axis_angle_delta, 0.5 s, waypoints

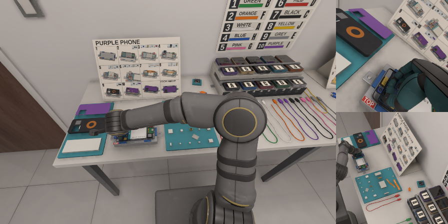R 377 318 29, -9 19 -98, 99 -2 -10, 0, tips 15 33 90, 16 42 91, 6 36 61. Base. Head -5 48. Camera 17 152 556, 67 -6 -74, -9 -100 0

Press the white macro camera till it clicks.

position: -0.1 -0.1 -0.8; rotation: -0.45 0.89 0.02 0.2; thumb: 0.0 0.1 0.0; index: 0.0 -0.1 0.0; middle: 0.0 0.0 0.0
base: 0.0 0.0 0.0
head: -0.1 0.0
